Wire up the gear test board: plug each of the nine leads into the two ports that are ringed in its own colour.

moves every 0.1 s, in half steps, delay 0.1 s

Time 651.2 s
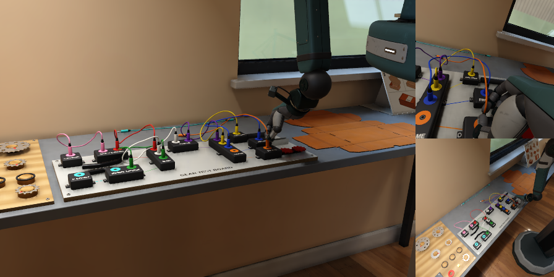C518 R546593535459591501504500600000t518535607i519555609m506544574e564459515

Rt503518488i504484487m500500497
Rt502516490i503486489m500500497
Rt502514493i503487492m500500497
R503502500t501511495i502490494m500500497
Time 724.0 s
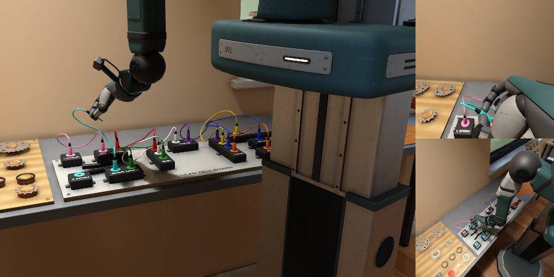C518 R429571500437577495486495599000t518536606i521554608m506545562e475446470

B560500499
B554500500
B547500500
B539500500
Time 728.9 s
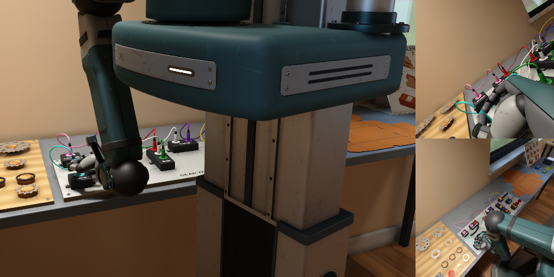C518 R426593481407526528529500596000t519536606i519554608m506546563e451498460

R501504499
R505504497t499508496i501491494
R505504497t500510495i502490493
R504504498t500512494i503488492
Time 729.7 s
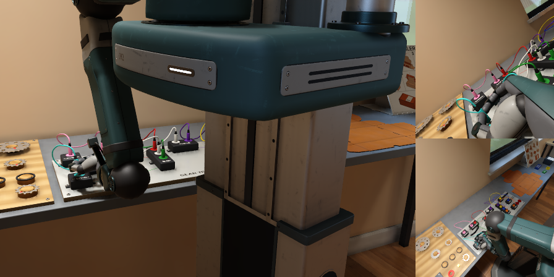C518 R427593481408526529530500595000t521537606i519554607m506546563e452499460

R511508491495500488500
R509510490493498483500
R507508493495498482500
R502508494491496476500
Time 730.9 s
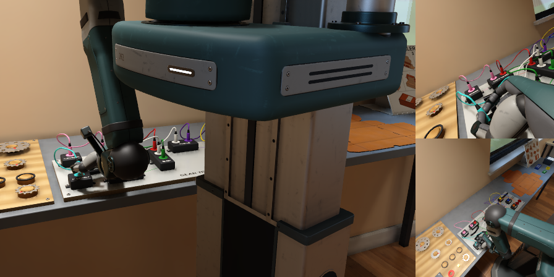C518 R428595480415547523527501596000t522537606i519554607m506546563e452489462

hold
R500504497
R500502497
R500502500
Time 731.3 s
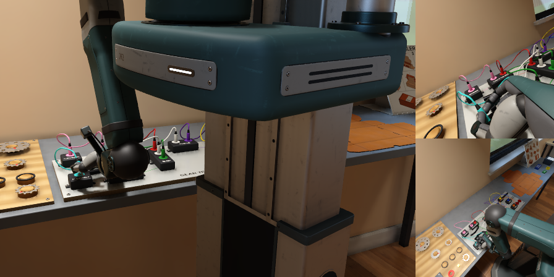C518 R428595480415547523527501596000t522537606i519554607m506546563e452489462

R497502503t496516490
R496504499
R496504496500498500500
R497504495
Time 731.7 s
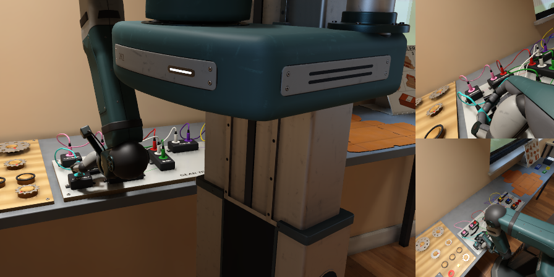C518 R428595480415547523526501596000t521537606i519554607m506546563e452489462

R501504493
R505504494
R507506495500500500500
R506506500500502500500
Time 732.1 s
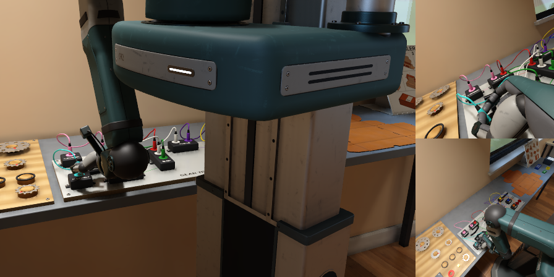C518 R428595479415547523526501596000t521537606i519554607m506546563e452489462

R504506501
R502506504
R499506504t496515490i504482486
R496506502
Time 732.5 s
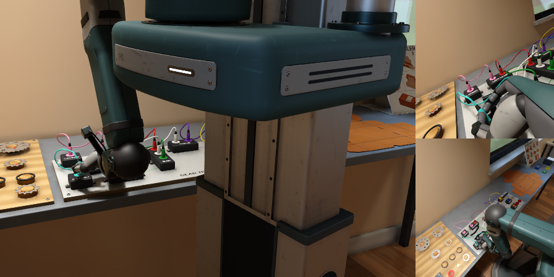C518 R429595480415547523527501596000t521537606i519554608m506546563e452489462

R494506500
R497506497
R500506494
R500508494
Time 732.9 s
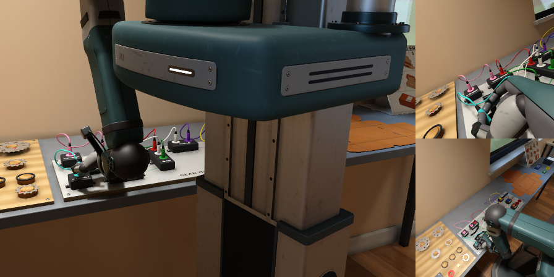C518 R429595480415547523527501596000t521537605i519554607m506546563e452489462

R498510496
R500508497500500500500
R500508497
hold
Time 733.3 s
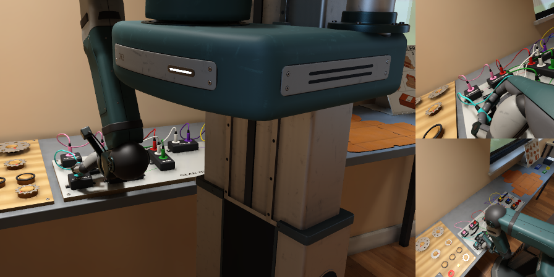C518 R428596480415547523527501596000t521537605i519554608m506546563e452489462

hold
R500500497t495516491
R500494497
R500486497
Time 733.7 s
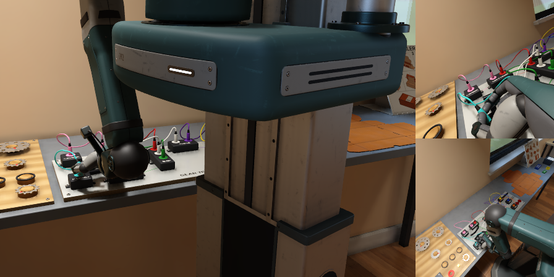C518 R429595480415547523527501596000t520537605i519554607m506546563e452488462

R496478502506498500500
R490464515521492492500t498514492i504483487
R486452528536488481500t500509495i503486489m500500499
R485450532541488478500t502505498i502490493
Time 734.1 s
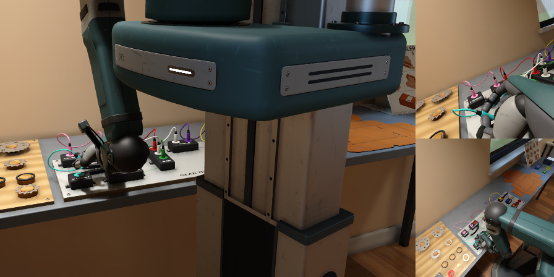C518 R427588483417550526522486597000t512537605i519554608m506546562e452484462

R486456528536490481500t504505498i502492494
R487464523530494484500
R493474517523496489500m500500501
R496484510514498493500i499494496
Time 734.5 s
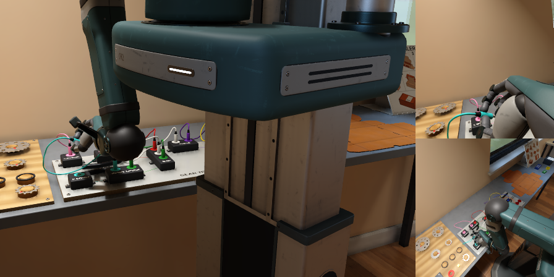C518 R425580488422553533514463592000t513536605i523553607m506546562e452480463

hold
Rt504506497i498494496
hold
hold
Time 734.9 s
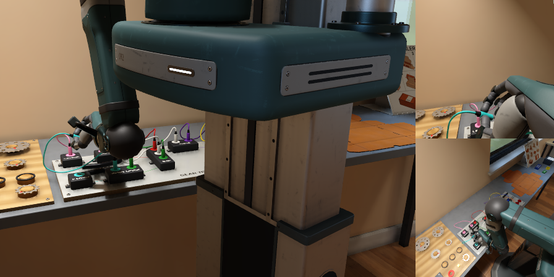C518 R425580489423553534513461591000t515536605i519554607m506546563e452479463

Rt503507497i501492494
hold
R499500499
hold
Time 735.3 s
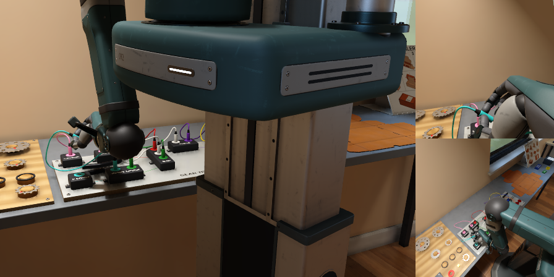C518 R425580489423553534513461591000t516536605i519554607m506546563e452479463

hold
hold
R500506494491502508500
R499514489480504517500
R499520486472506523500
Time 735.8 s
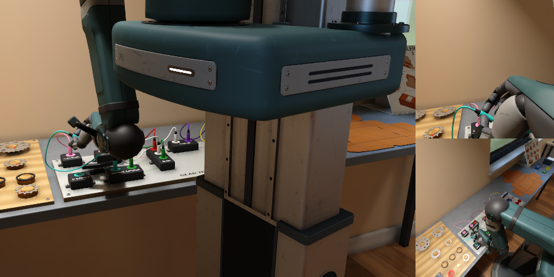C518 R424580488421552532515465593000t516536605i519554607m506546563e452480462

R500520484466508526500
R500522482463510526500
R499524480463510526500
R497524482468510525500
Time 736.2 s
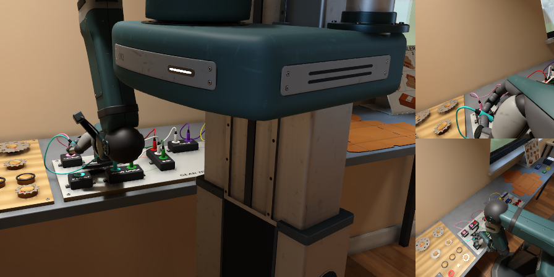C518 R424585484413543525525493597000t516536605i519554607m506546563e450482461

R499526486470510522500
R501530490480506514500
R500530494489504506500
R500520497
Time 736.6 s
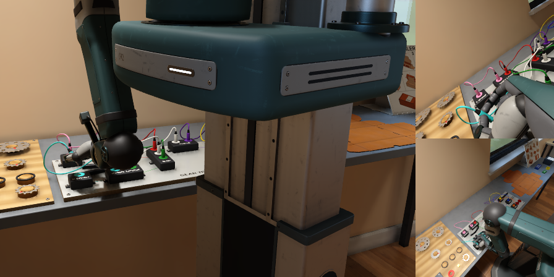C518 R424590481409536523530514595000t516536605i519554607m506546563e449486460

R500506500499500501500
hold
hold
R504502498505502510500
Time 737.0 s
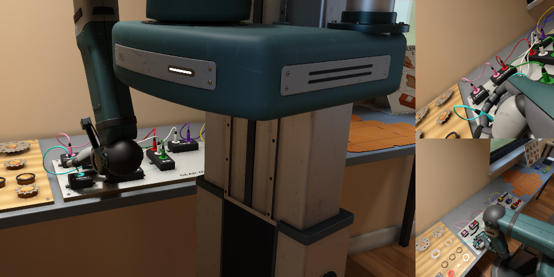C518 R424592481409535523530515594000t516536605i519554607m506546563e449487460

R505504497507504519500
R504506498505504515500t503508496
R501506501t503507497i502492495
R500508500501500501500
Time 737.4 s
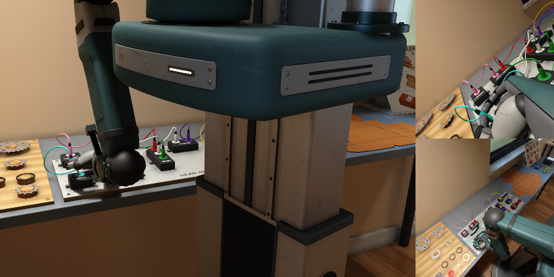C518 R424592481407526526530515594000t517536605i519554607m506546563e450493460

R500506500
R501504499i499493495
R503504500
Rt501509496i499492494
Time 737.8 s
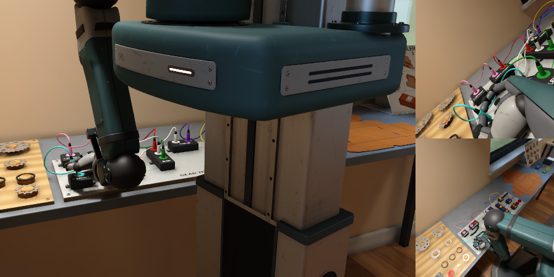C518 R424593481407525526530514594000t518535606i521554607m506546563e450494460

Rt501511495i501490493
Rt502512494i503488492
Rt502514493i503487491
Rt502517491i503484488
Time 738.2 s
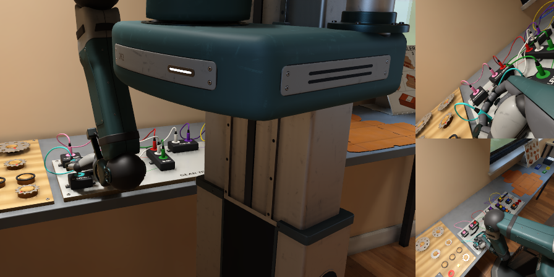C518 R424594481407525526530514594000t518536605i520554607m506546563e450494460

Rt502517490
R503502500
hold
R504504498500500500500
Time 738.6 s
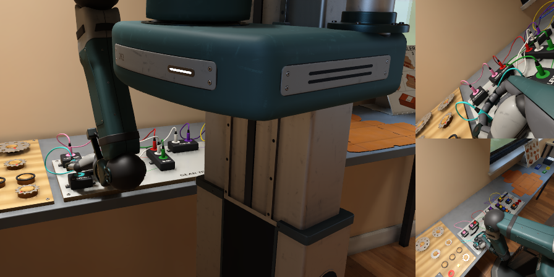C518 R425594481407526526531514594000t518537605i519554607m506546563e450494460

hold
hold
hold
R501500499
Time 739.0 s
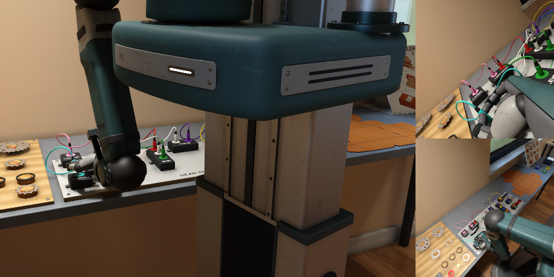C518 R425594481407525527531514594000t519537605i519554607m506546563e450495460

hold
R501500501
R501498501t500513493i503486490
Rt500510495i503488492m500500499
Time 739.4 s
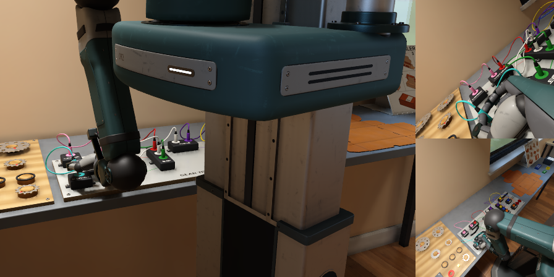C518 R425594481407526527531514594000t519537605i519554607m506546563e450494460

Rt499506498i502492495
hold
Rt500506497
Rm500500501
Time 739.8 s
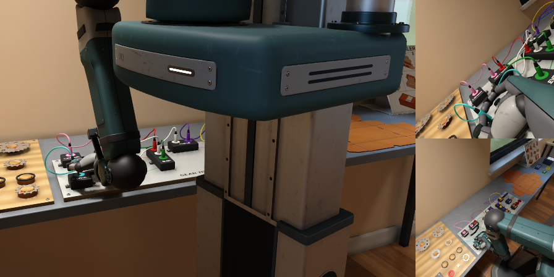C518 R425593481407526527531514594000t517536606i521554608m506546562e450494460

hold
R500502500
R500504500500500500500
R501506501
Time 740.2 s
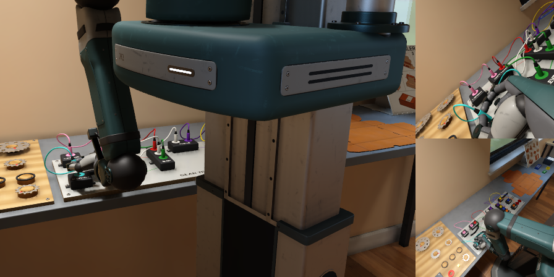C518 R425594481407526527531514594000t518536606i521554607m506546563e450495460

hold
R500502500
R500502500t501510495i500491493
Rt501512494i500489492
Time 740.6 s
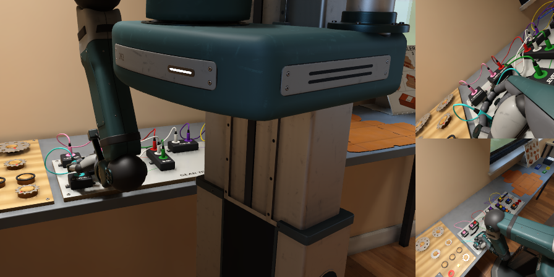C518 R425594481407526527531514594000t518536606i521554607m506546563e451495460

Rt502514493i501488491
Rt502515492i503486490
Rt502517490i503483487
R503500497510498495500
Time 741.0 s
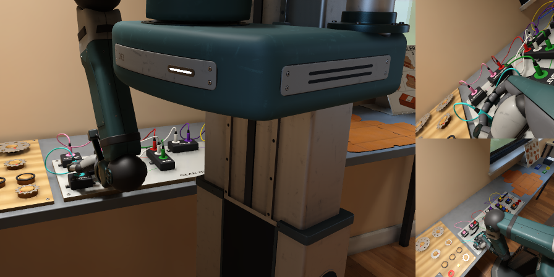C518 R425594481407526527531514594000t518536606i519554608m506546563e451495460

R505500494516496490500
R508500494515498492500
R510500495
R510502495
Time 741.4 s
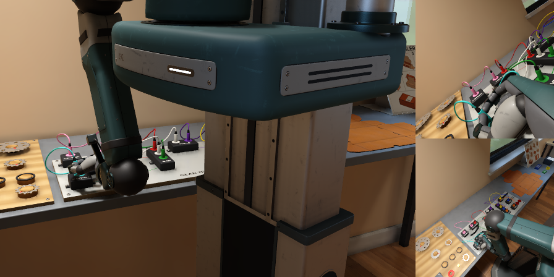C518 R426594481408527528530504595000t518537606i519554608m506546563e451497460

R511504494499502499500
R511504494495500493500
R509504492495500488500
R509504492495498485500
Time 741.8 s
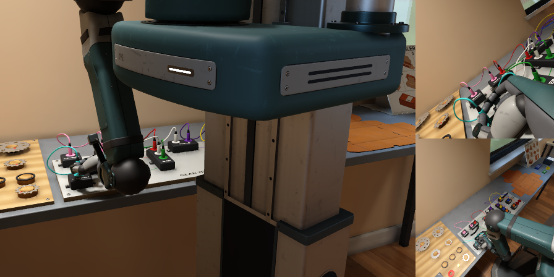C518 R428594480409531527530505595000t519536606i519554608m506546563e452495461

R508504491493496481500
R504504493493494475500
R500502497491492474500
R501504496496498489500
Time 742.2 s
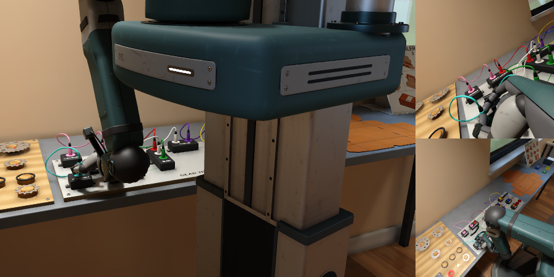C518 R428595480414546523528504596000t518536606i519554608m506546563e451488462

R505504494500502506500
R505504494500502503500
R503504497497498492500
hold
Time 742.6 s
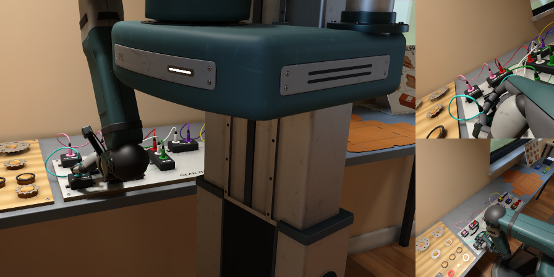C518 R428595480414545523528504596000t519536606i519555608m506546563e451489462

hold
hold
R501502496500488470500t500509495i501490493
R500500497499476443500t499500500i500499500
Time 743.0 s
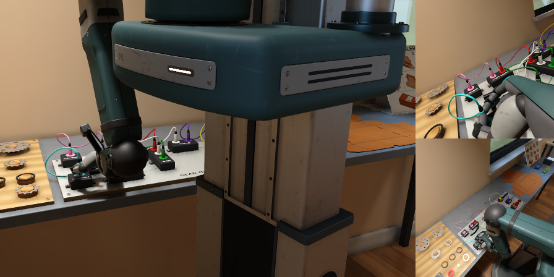C518 R428596480418553520525502597000t519536606i521554608m506546563e451485462

R496490499497464428500t500498500i499502500
R493478502495456427500t499496501i496505501
R493474502496458438500t500496500i498505500
R496478502496468456500
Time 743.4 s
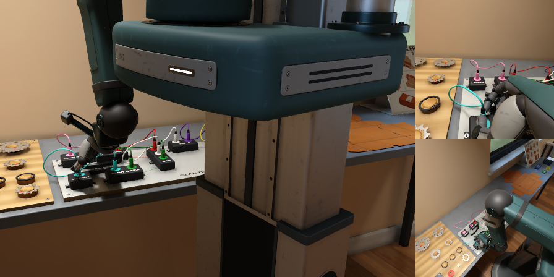C518 R428594479450587500497498600005t518532607i520558609m506546563e452463460

R497488500497482476500t500500499i499503499m500499503
Rt499505500i500494499m500498512
Ri500494500m500498511
Ri500495500
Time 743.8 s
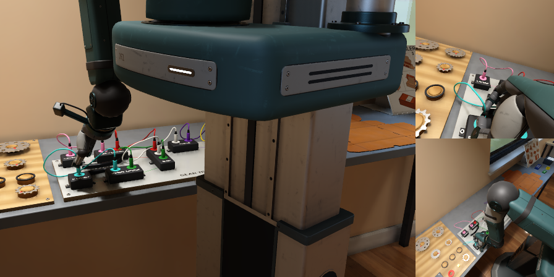C518 R428593479460591495488500599002t518533607i519557608m506543570e452458459

R500498500t500503500i500497500
Rt500501498i500496497
R500500500t501510493i502488492m500500498
Rt502518488i504481486m500500497
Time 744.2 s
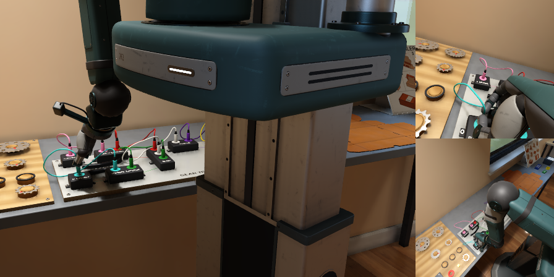C518 R428593479460591495489500599000t517535606i519555608m506543574e452458459

Rt503521486i504480485m500500497
R500500500t503522486i503479484m500500497
R503504500m500500497
R504508501m500500497
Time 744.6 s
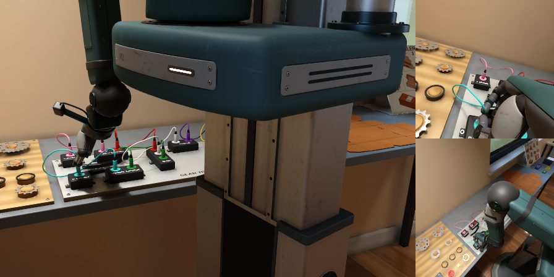C518 R429593479460591495489500599000t517535607i519554609m506543570e452458459

R506514500i505478483m500500497
R501518499
R500520497t503523485m500500497
R500522497
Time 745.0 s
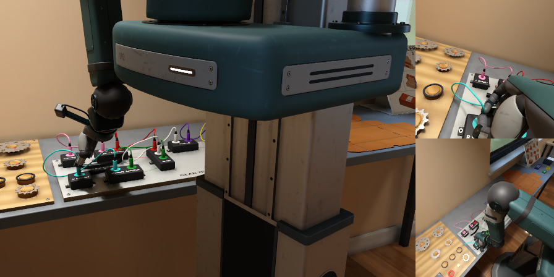C518 R429594479459591496489500599000t518535607i519554608m506543567e453459459

R500524497m500500497
R498524496
hold
R500520497499500499500i505478485m500501499
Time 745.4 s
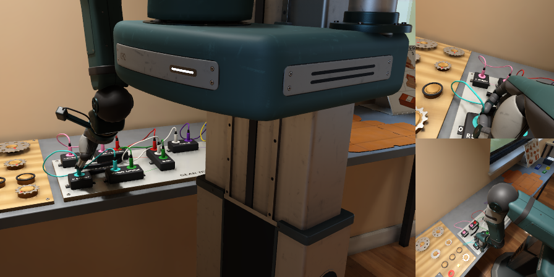C518 R429595479459591496489499599000t517535606i519554608m507543564e452461460

R499514499
R499508499t503518490i504483489
R496504499t501506497i501494497
R499502499t500499500i500501500m500499501
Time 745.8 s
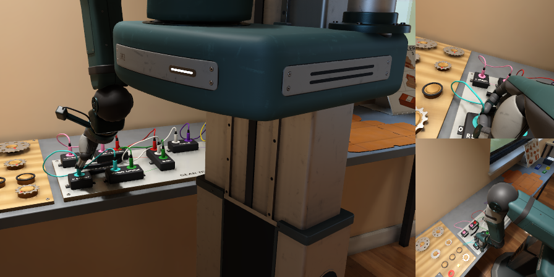C518 R429595479459591495489500599000t517535606i519554608m507544563e453460460

R511498499500502500500t500496501i499503500
R524496500500506500500t501495500i500504499
R521496503t500497500
Rt500500499i499504500m500500504
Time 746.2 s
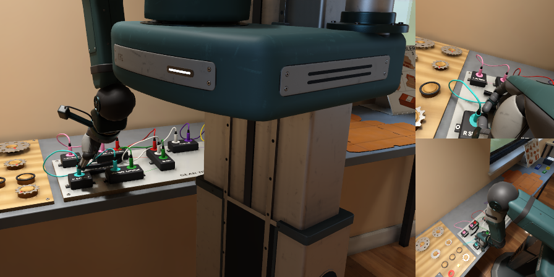C518 R432594479459591496492500600004t517532607i519557607m507543564e454460460

Rm500500506
Rt500501500m500501507
R503496500i500501500m500500506
R508480499500502500500m500500502
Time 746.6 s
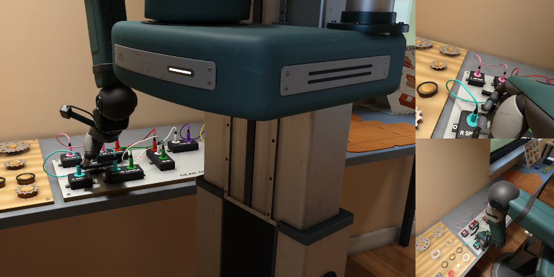C518 R433594479459591497492500600005t517533606i518561608m507544571e455459461

R515458498t500495501i499505500m500500502
R516438490500502500500m500500502
R513426482t500495500i499506500
R510416477t499493501i499506500
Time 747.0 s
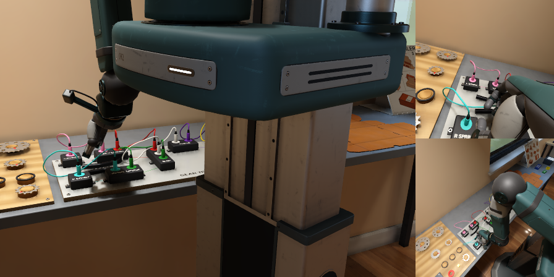C518 R436582478459591497494500600011t517528607i517566608m507543574e458447458

R508410475500498500500t499495500
R506408478t499491501i499508500
R505414483t500495500i500505500
R504424490t499491503i499509503
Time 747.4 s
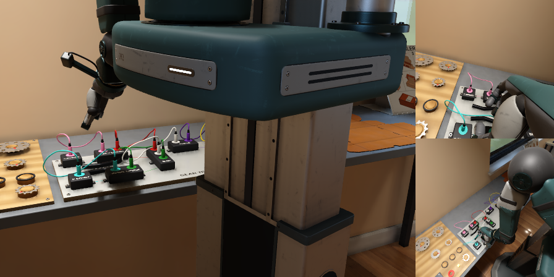C518 R438563473459591497493500600024t516520608i516574608m507543574e463428448

R502436494t499496500i499505500
R501448496t499491508i499507509
R500460497t499493508i499505508
R499478499i500506507
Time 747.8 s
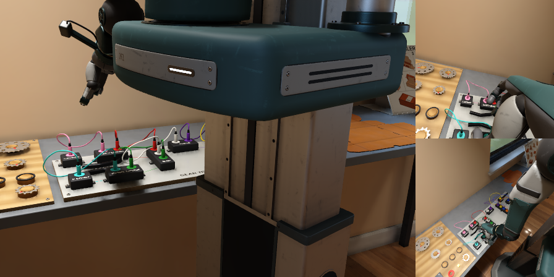C518 R438552472459591497493500600034t516513612i515581614m507543574e468419441

hold
Rt500499501i500502501
hold
hold
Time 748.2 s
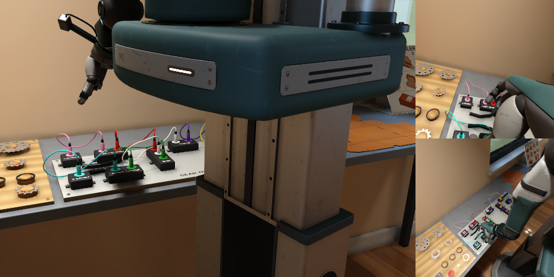C518 R438551472459591497493500600041t515508617i515586618m507543574e470416438

hold
hold
hold
hold
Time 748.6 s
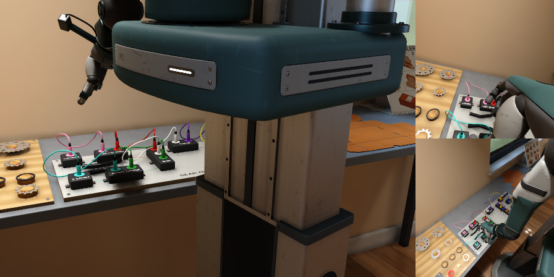C518 R438551472459591497493500600041t515508617i515586618m507543574e470416438

hold
hold
hold
hold
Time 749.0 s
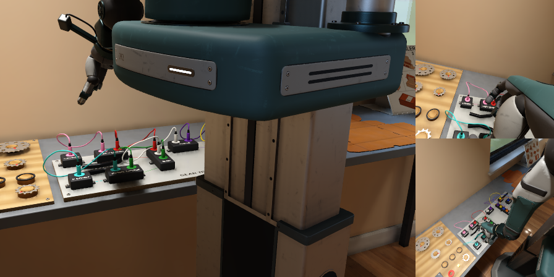C518 R438551472459591497493500600041t515508617i515586618m507543574e470416438

done
